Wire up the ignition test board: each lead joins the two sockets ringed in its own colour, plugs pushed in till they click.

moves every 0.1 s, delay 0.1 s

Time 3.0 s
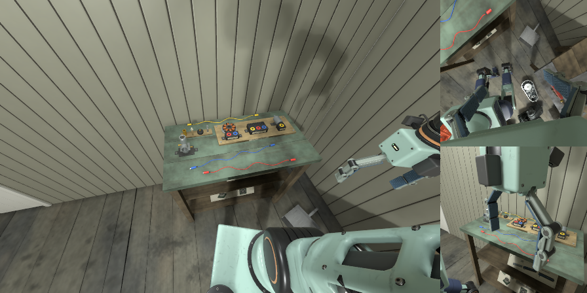C550 R607598296500600499599500486138e545499242

hold
B505502500
B517506500
B532511500
B542514501
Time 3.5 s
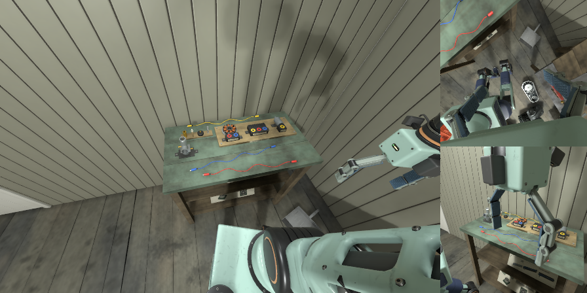C550 R607598297500600500599500486138e545499241

B542515501
B533512500
B518507500
hold
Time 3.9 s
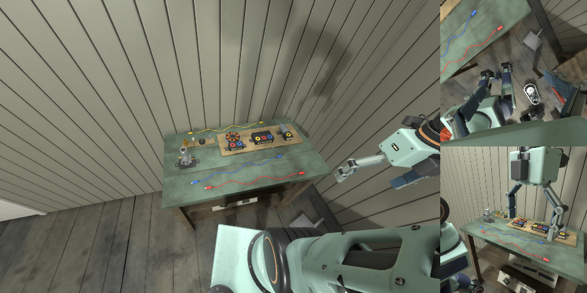C550 R607598296500600499599500486138e545499240

hold
hold
hold
hold
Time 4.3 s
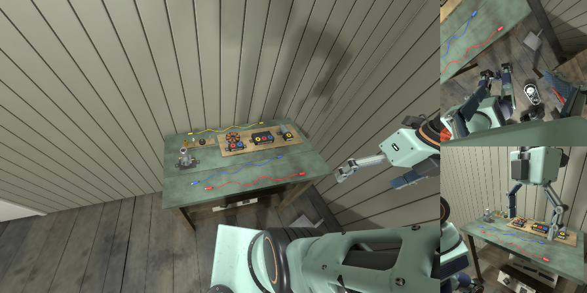C550 R607598296500600499599500486138e545499242

R500500501500500500460
R498503508500499500460
R495507518500497499460
R490511530498493496460
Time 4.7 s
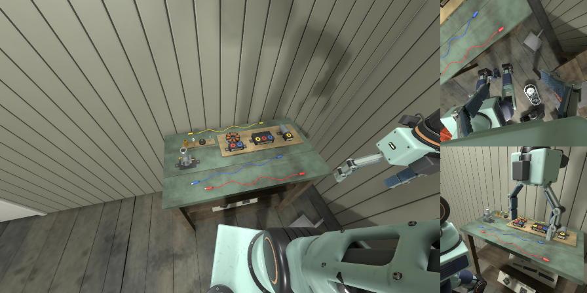C550 R606599300500600499599499488115e545499245

R487514539497488494460
R484518548497481492460
R482520554497477490460
R480521556496476489460
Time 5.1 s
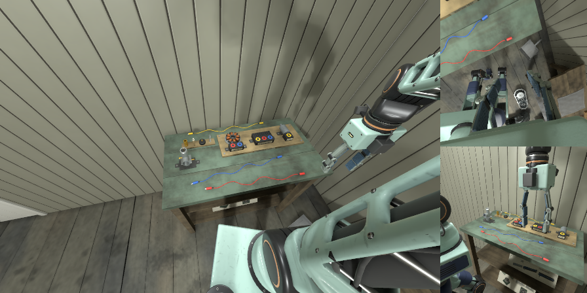C550 R601605317511599496599490509065e544498256

R480521558496475488468
R480522557497474488500
R479522557497474489500
R480522557497475489500
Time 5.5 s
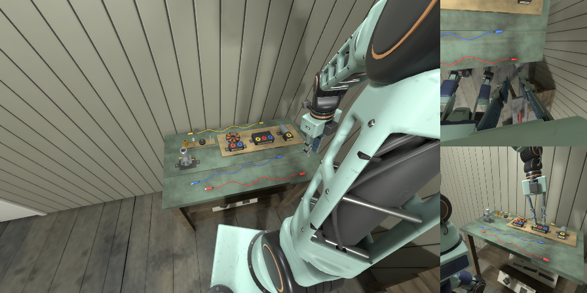C550 R592615342530595496585475546025e539501276

R479523558497474488500
R480523556497474488500e474521541
R480523556496474489500
R480524557496474488500
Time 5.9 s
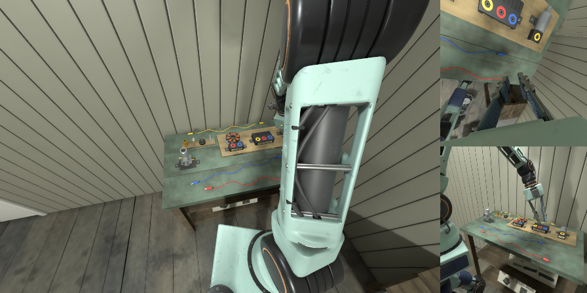C550 R583626371547588506552467579025e526512301

R480524556497474488500
R480524556497474489500
R482523555497474489500
R482524555497474488500
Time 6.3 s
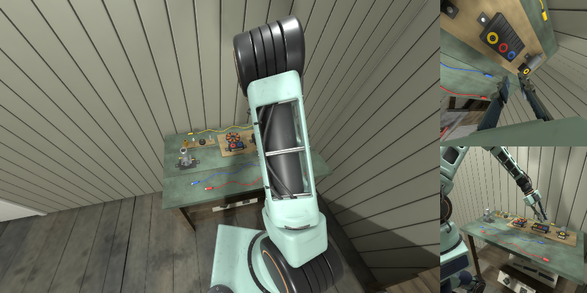C550 R575637395557580520512468594025e517525315

R481524556497473488500
R483524555497474489500
R485524553497475489500
R488524549498480491500
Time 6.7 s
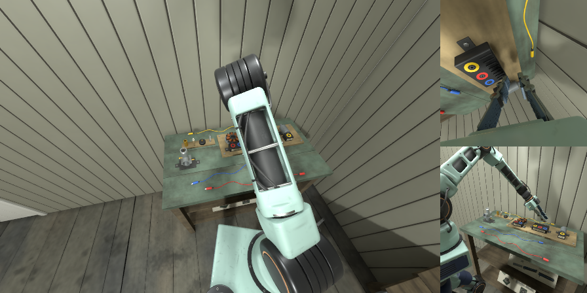C550 R567647416559573535476474594025e512538324

R492520541499487494500
R497515530500493497500
R501510519
R503505510
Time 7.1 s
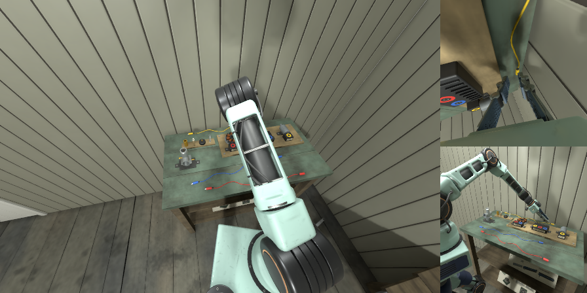C550 R564655432558570543459480589025e512552332

R502501504501499500500
hold
hold
hold
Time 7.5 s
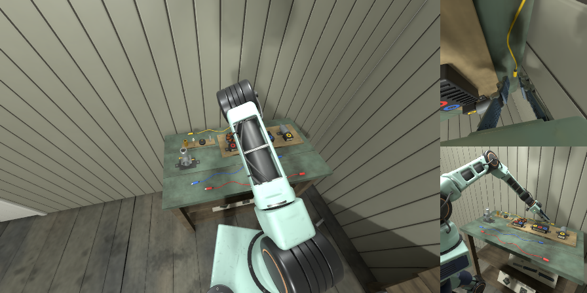C550 R565656433557569544458479588025e513554334

R500500500
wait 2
R503501503498500499500
R506503507495501498500
R509505510493501496500
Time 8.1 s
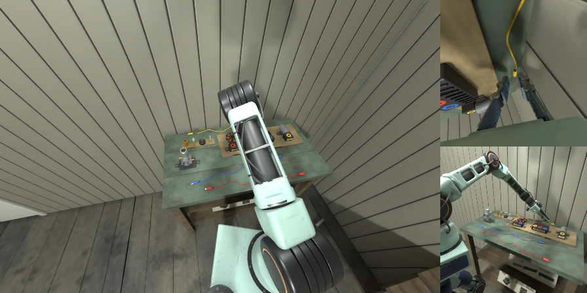C550 R566656434558569542458481589025e514555334

R510507510491501496500
R510508509490501496500
R511509508491501496500
R509510507495500497500
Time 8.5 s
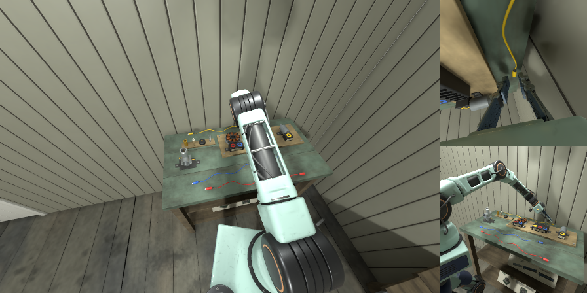C550 R570659438563571531459496591025e521565339

R507509505498500498500
R505505503
R502502502
hold
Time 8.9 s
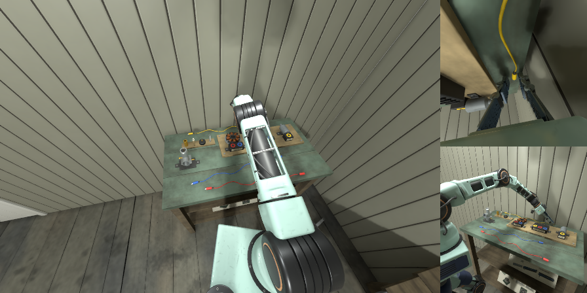C550 R572663440565571528460501591025e525574342

hold
R500500500500499500475
hold
hold
hold
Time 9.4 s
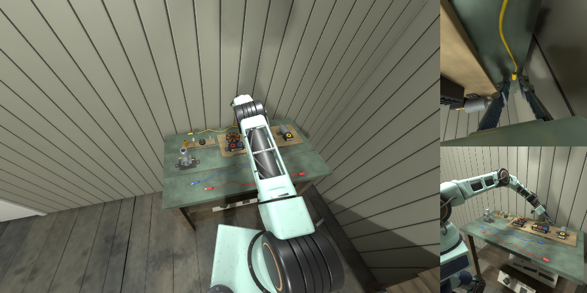C550 R572662440565571529459501591019e525573342

hold
hold
hold
hold
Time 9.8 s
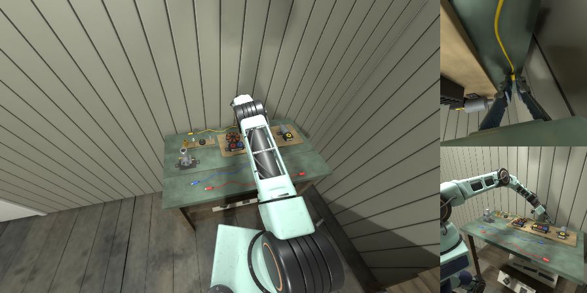C550 R573662440565570529459501591011e525573342

R500491499500501501500
R501480497500501502500
R503469494502504507500
R505465490503507512500
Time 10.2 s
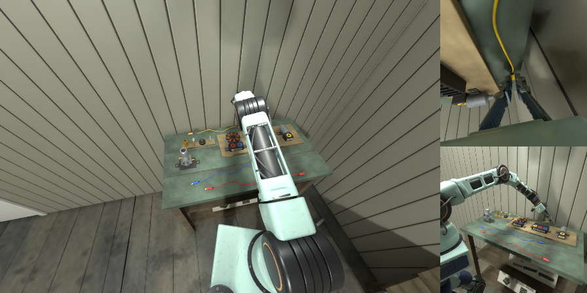C550 R573657439563572529460499592011e525569341

R507463484504510517500
R510464480505512520500
R511466477505513522500
R512469474504513522500
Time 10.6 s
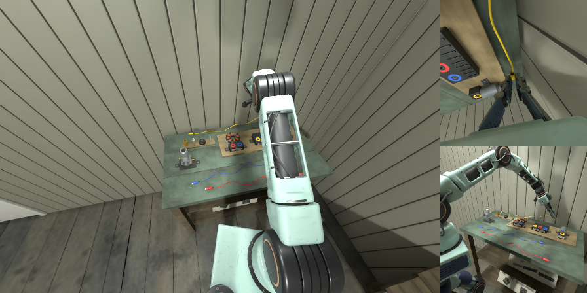C550 R577640430544586526480481596011e538544332

R513472472504512521500
R513473471505512521500
R513476469505513522500
R514478467505513522500e532472466
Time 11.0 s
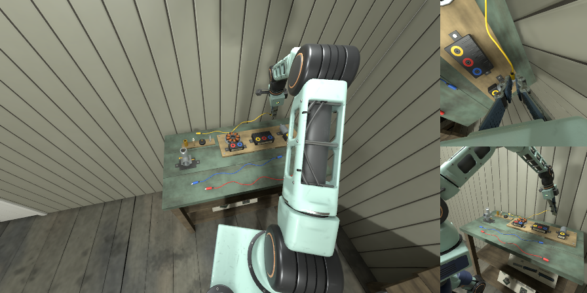C550 R582629419524593527502472596011e549531323

R514480466505512522500e530475465
R513483465505512521500
R511488465504512520500
R505496467504511520500
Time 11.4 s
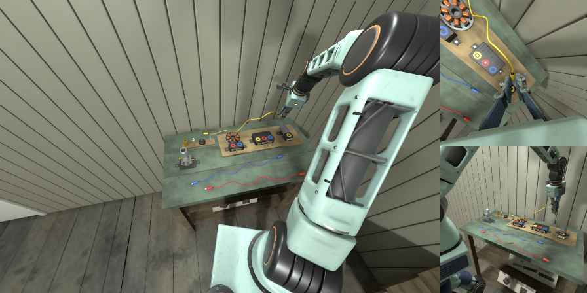C550 R587621402497594534533469589011e564517303

R496509477504510519500
R488519488504510518500
R480525495504511519500
R475525498505512521500
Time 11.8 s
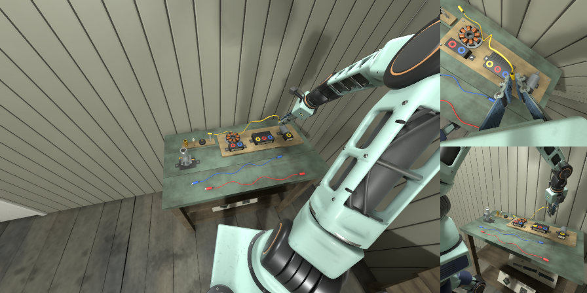C550 R582628395477587543555475580011e574517296

R472523497506512521500
R471521496506512520500
R469520494505510517500
R469520493503507513500
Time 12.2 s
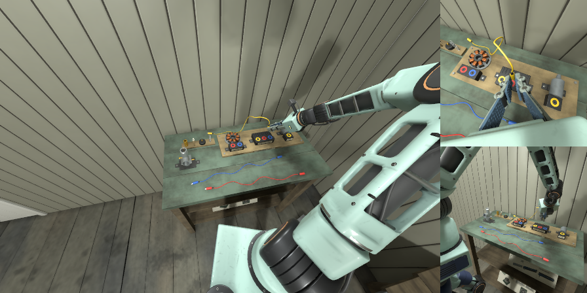C550 R571636394463576554572486568011e585522294

R477518495501503507500
R487515497
R494510498
R498504499500500500500
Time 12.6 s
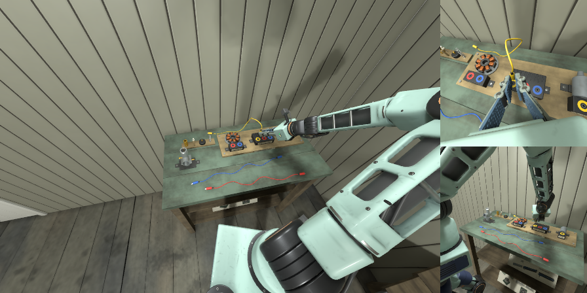C550 R562644392459571557576492565011e596530291

hold
hold
hold
hold
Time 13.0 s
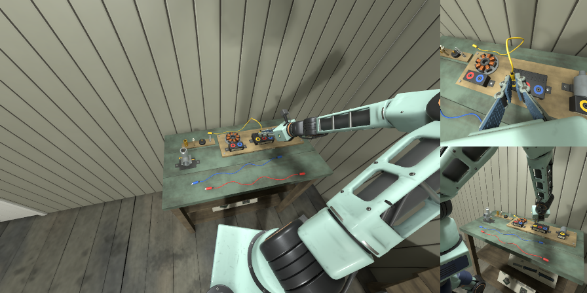C550 R562644392459571557576492565011e597531292

hold
hold
hold
hold
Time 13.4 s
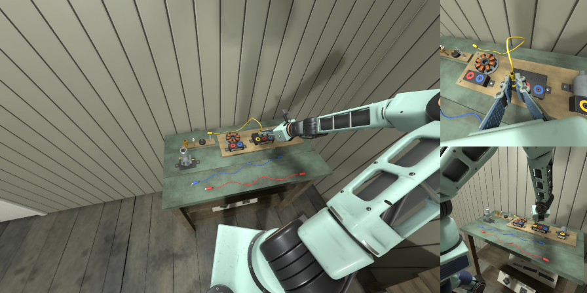C550 R562644392459571557576492565011e597531292

hold
hold
hold
hold
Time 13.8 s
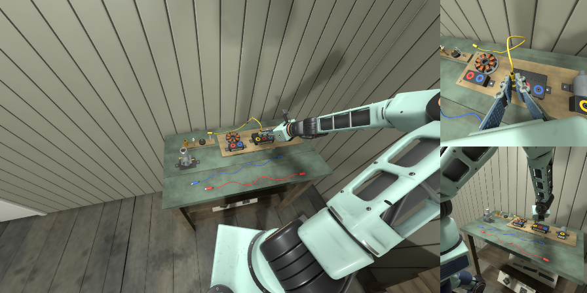C550 R562644392459571557576492565011e597531292

hold
hold
hold
hold
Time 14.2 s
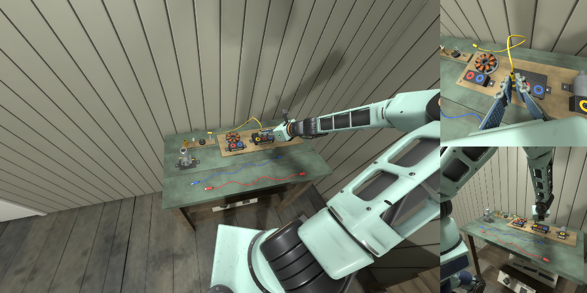C550 R562644392459571557576492565011e597531292

hold
hold
hold
hold
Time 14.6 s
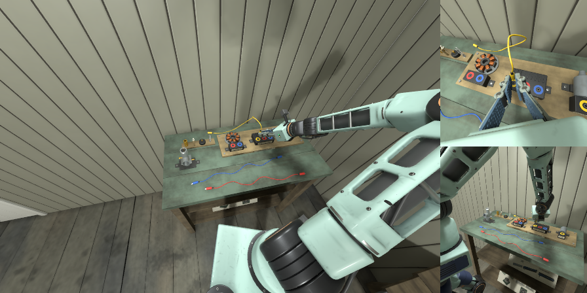C550 R562644392459571557576492565011e597531292

hold
hold
hold
hold
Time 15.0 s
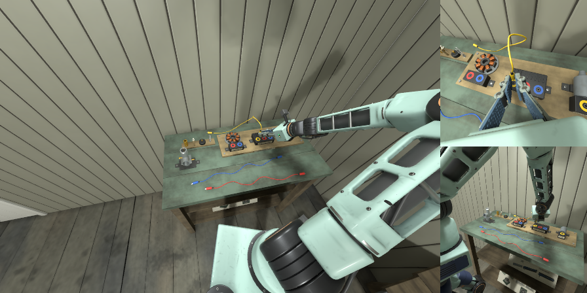C550 R562644392459571557576492565011e597531292

hold
hold
hold
hold
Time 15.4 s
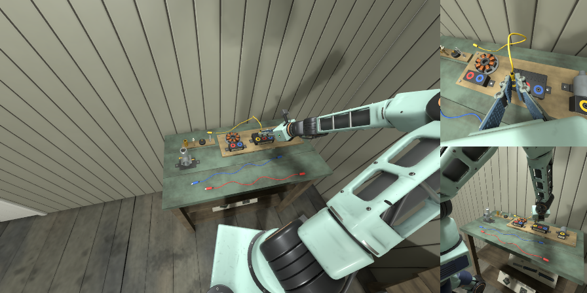C550 R562644392459571557576492565011e597531292

hold
hold
hold
hold
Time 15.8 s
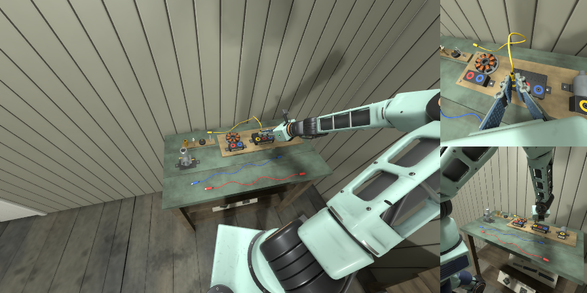C550 R562644392459571557576492565011e597531292

hold
hold
hold
hold
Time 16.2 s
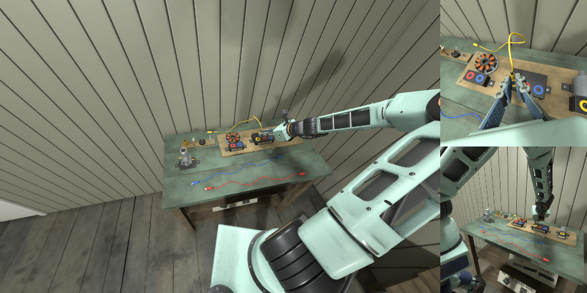C550 R562644392459571557576492565011e597531292

hold
hold
hold
hold
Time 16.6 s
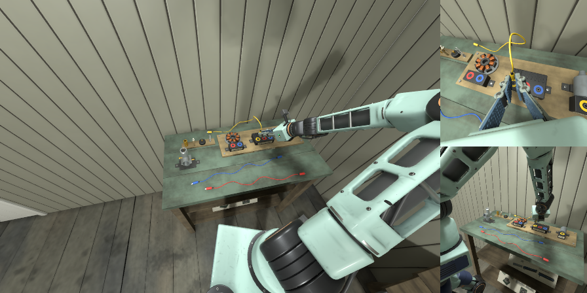C550 R562644392459571557576492565011e597531292

hold
hold
hold
hold
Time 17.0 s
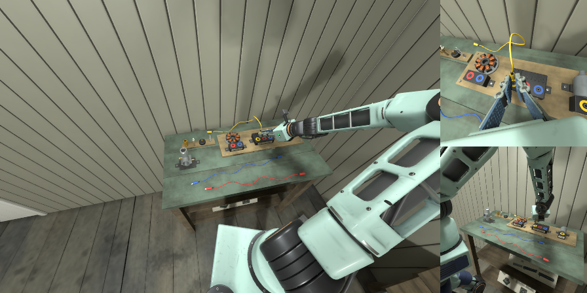C550 R562644392459571557576492565011e597531292

hold
hold
hold
hold
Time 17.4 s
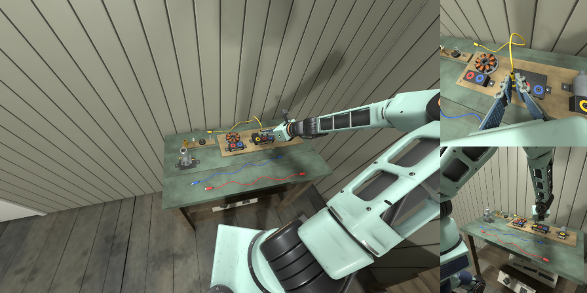C550 R562644392459571557576492565011e597531292

R500509499
R499517498
R499516499
R499510499
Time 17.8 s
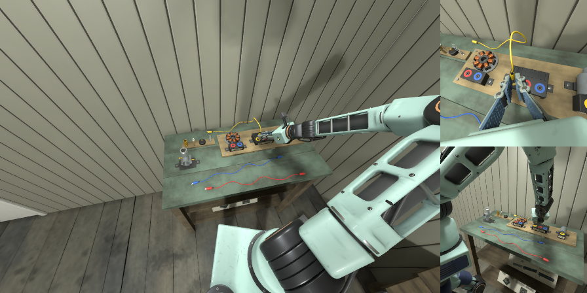C550 R562649392459571557576492565011e599534292

R500507499
R501508499
R501509500499500499500
R502510500498501498500
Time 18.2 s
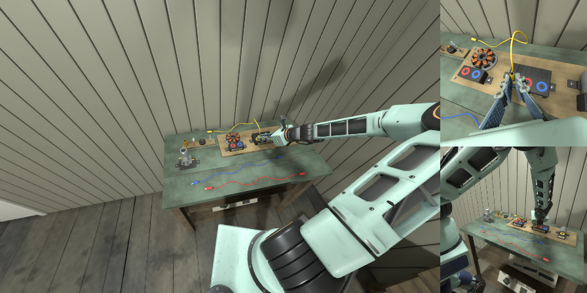C550 R562652392459571557575492565011e603538293

R502513500497501498500
R502514500496501497500
R502511500
R502511500
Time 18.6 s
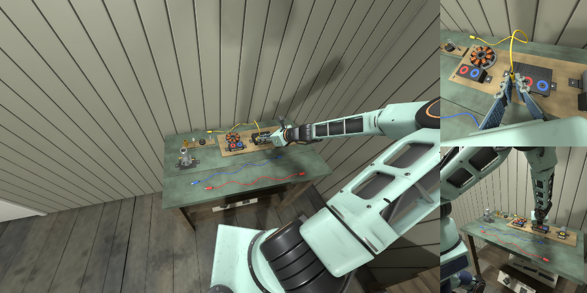C550 R562653392460572556576492565011e602538295

hold
hold
R501506500499500500500
R501502501501500501500
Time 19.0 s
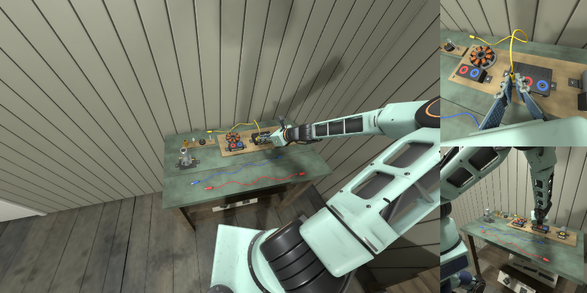C550 R562653392459572556576492565011e602538294

R501500501
R501498501501500500500
hold
hold
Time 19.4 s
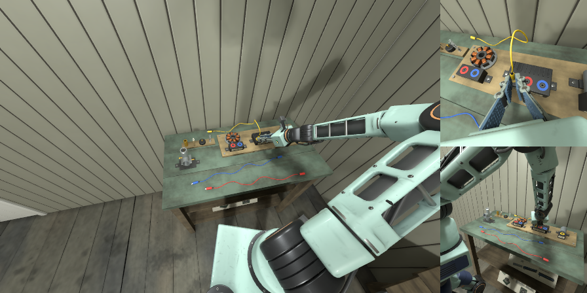C550 R562653391459571557576492565011e603539293

R501499501501500500514
hold
R504492496
R507484489500501500500e493482488
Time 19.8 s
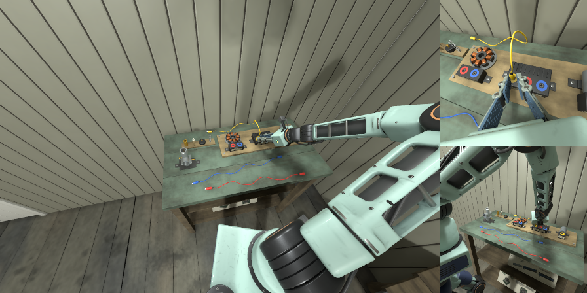C550 R562653391459571557576492565023e603539293

R509475482497504502500e481468485
R507470479493508504500
R500470481488513507500
R491474487484517510500
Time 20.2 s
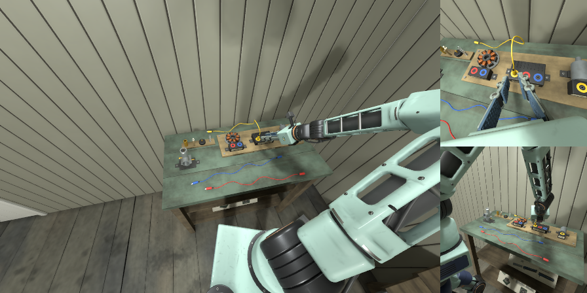C550 R565641383461573556582499558025e595526287

R481481496482519511500
R473487504481520511500
R469493510481520512500
R470498514482520511500
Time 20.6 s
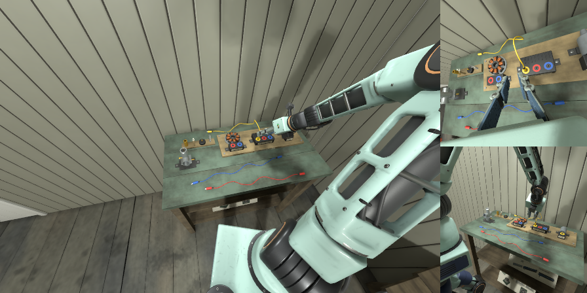C550 R557633383463581546592526528025e574513290

R472501516481520511500
R471503517481520511500
R472505517482521511500
R473505517482521511500
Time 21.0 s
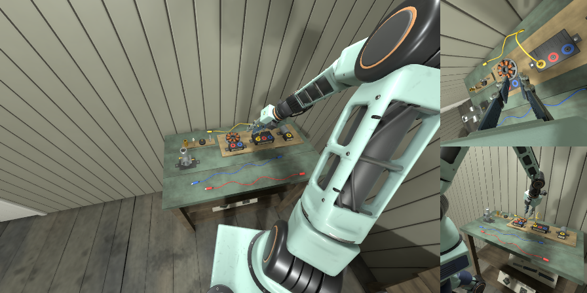C550 R544634390461586534589544490025e561514300

R474505518482520511500
R473506519482521511500
R474508518482521511500
R475508518482521511500
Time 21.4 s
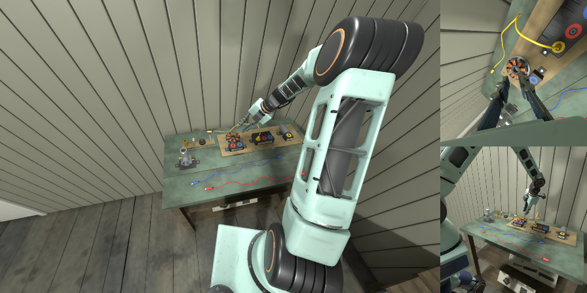C550 R533636398456587524572549452025e554520311

R475508518482520511500
R474508518483520511500
R476509518483521511500
R476510518482521512500
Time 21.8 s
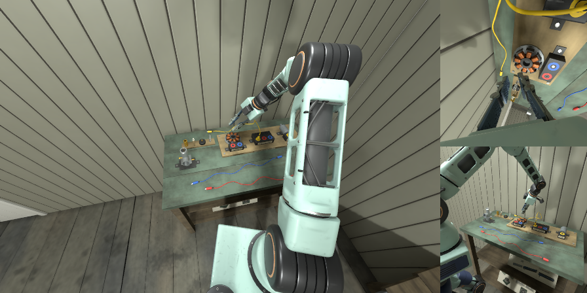C550 R522640406448584515545542421025e549530322

R476511517483520512500
R476512516483520511500
R476513516482521511500
R476514516483520511500
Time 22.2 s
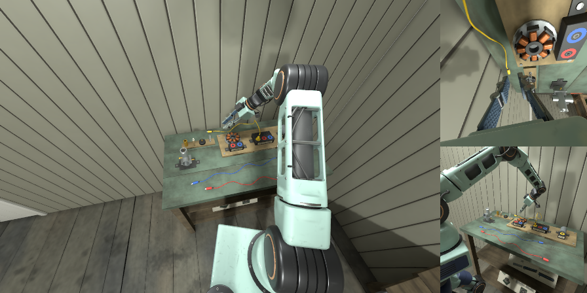C550 R510646414437577510507519402025e546546333

R477515514485518509500
R479515511488514508500
R482515509493509505500
R487513506497504502500
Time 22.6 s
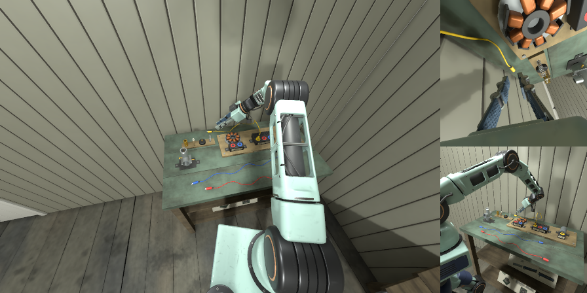C550 R502652419431571510486501401025e545554337

R492507503
hold
R500500500
R500500500
